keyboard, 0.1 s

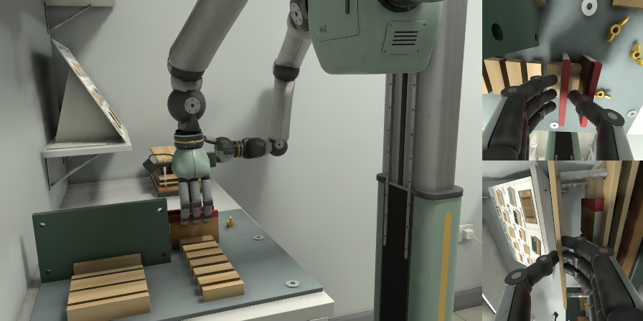R -176 263 1415, -94 -3 -33, -4 100 0, 0, tips 0 -12 144, 23 6 146, 0 6 146, -23 5 146. L -110 295 856, 0 100 1, -30 0 95, 17, tips 0 18 145, 23 -16 146, 0 -16 147, -23 -16 147. Base. Camera 1236, -1 21 98, 100 3 0

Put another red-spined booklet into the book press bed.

R> f3 x1
